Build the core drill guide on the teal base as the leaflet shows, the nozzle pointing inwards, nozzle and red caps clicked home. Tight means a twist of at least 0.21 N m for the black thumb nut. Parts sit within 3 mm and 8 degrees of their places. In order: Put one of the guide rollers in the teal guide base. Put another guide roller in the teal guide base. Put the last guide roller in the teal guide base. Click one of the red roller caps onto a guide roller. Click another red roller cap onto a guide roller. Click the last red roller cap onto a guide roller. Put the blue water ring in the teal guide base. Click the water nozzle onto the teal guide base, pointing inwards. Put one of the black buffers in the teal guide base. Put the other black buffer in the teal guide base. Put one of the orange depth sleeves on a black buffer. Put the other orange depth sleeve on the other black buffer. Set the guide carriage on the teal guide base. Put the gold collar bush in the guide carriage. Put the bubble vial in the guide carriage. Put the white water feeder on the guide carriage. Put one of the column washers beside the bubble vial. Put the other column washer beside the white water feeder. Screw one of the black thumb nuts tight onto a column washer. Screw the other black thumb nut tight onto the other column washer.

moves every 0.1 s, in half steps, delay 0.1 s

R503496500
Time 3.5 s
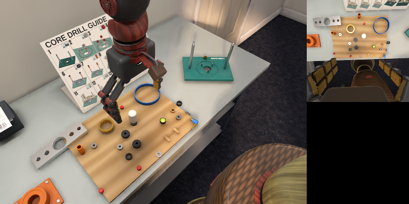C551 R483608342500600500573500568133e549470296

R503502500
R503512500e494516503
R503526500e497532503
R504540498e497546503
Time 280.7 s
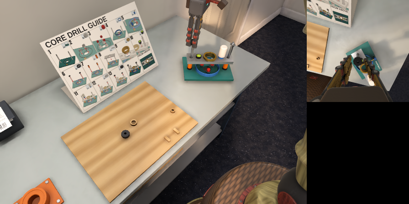C551 R537630441500600500529500596043e559522344

R500496497500388500500
R500496497500388500500
R500496497500386500500
R500496497500386500500
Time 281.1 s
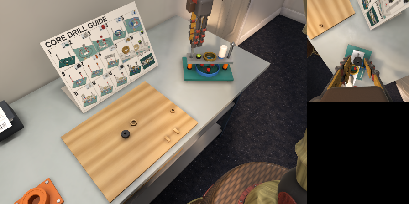C551 R537630441500600500442500582043e559522345

R500496497500388500500
R500496497500388500500
R500496497500404500500
R500496497501446501500
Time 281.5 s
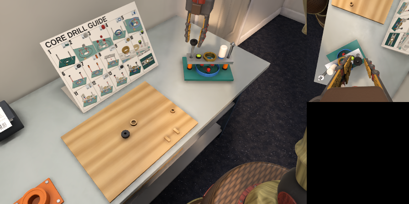C551 R537630441500600500403500524044e559522345

R500496497501482501500
hold
R501496496500500500460
R500498497500502500460
R500498497500502500460
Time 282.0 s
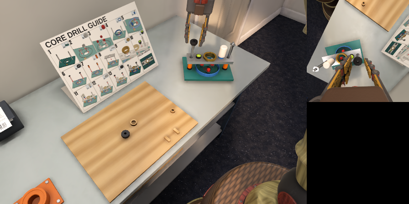C551 R537630441500600500402500521044e559522344

hold
hold
R500496497501500499463
hold
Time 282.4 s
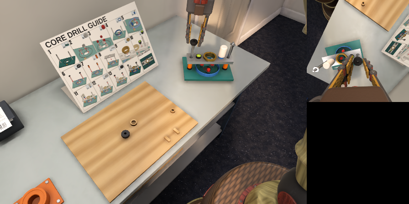C551 R537631441500600500402500522031e559522344

hold
R500496497500516500500
R500496497500556500500
R500496497500594500500
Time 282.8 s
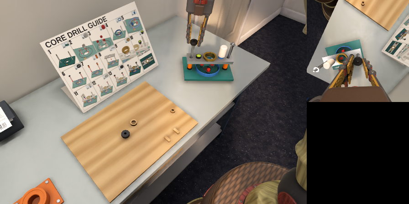C551 R537631441500600500407500537031e559522344

R500496497500610500500
R500496497500612500500
R498494496500614500500
R498494496500614500500
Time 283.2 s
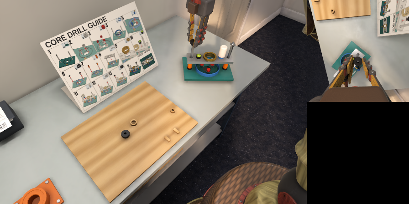C551 R537631441500600500462500592030e559522345

R498494496501612501500
R500494497501612501500
R500494497500614500500
R500494497500614500500
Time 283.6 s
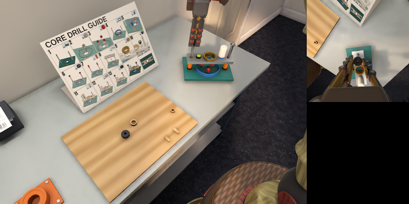C551 R537631441500600500540500592030e559522344

R500494497500612500500
R499494499501612501500
R499494499501614501500
R499494499500614500500
